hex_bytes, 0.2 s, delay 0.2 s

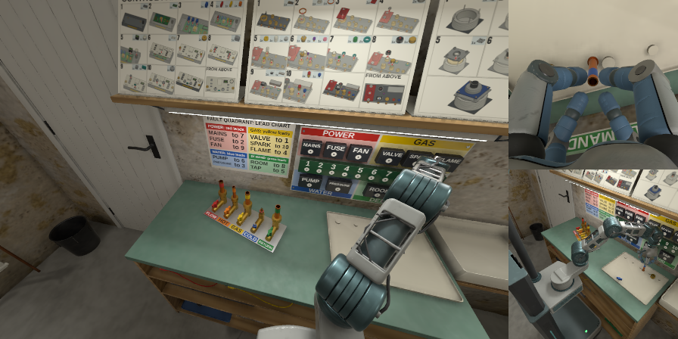R 581 631 480, 0 100 0, -24 0 97, 27, tips 0 -23 158, 23 0 157, 0 23 157, -23 0 157. Base. Camera 735, 0 61 79, 100 0 0

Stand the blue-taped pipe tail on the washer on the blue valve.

7F57FD8FD800800800D45800800800800800800800800800800800800800800800
